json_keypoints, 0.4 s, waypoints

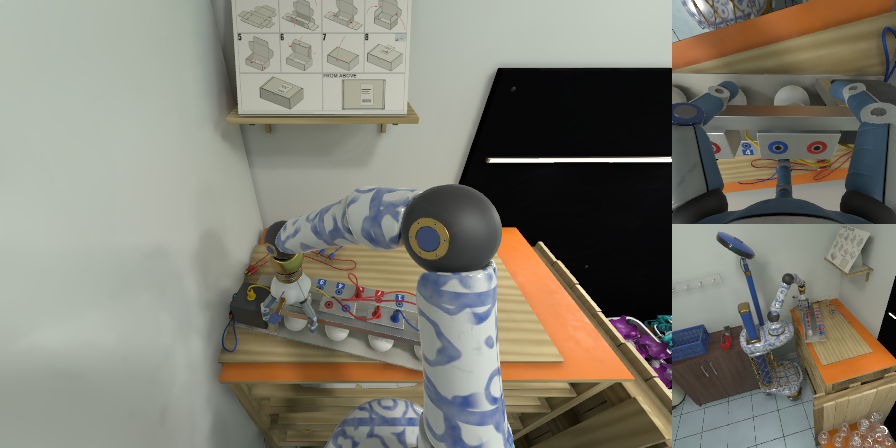R 404 256 997, 0 1 -100, 68 74 0, 112, tips 0 -64 147, 55 32 147, -56 32 146. Base. Head 0 40. Camera 25 151 1607, 76 0 -64, 0 -100 0
{"arm": {"points": [404.1, 254.8, 1116.7, 359.0, 207.5, 996.4, 448.1, 304.3, 996.9], "thumb": [0.0, -63.6, 146.7], "index": [55.2, 31.8, 146.7], "middle": [-55.5, 32.1, 146.5]}, "base": [0.0, 0.0, 0.000], "head": [0.002, 0.700]}

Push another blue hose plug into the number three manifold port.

{"arm": {"points": [391.0, 213.2, 1115.2, 347.5, 164.6, 995.0, 435.5, 261.9, 995.4], "thumb": [0.0, -64.5, 146.7], "index": [55.4, 31.5, 146.6], "middle": [-54.8, 31.8, 146.5]}, "base": [0.2, 0.0, 0.000]}
